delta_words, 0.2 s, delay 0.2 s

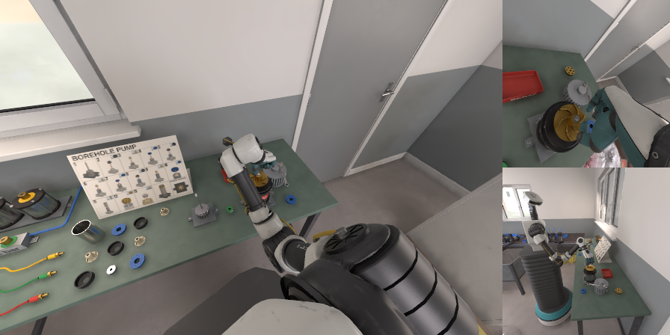R 37 510 483, 0 100 0, 54 0 84, 10, tips 17 29 106, 18 65 108, 6 43 74, -10 40 66, -21 39 60. Base. Head -35 45. Camera 716, 0 71 70, 100 0 0

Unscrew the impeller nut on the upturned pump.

R left 1 down 24 away 1t500500500i500500500m500500500r500500500l500500500 B500500500
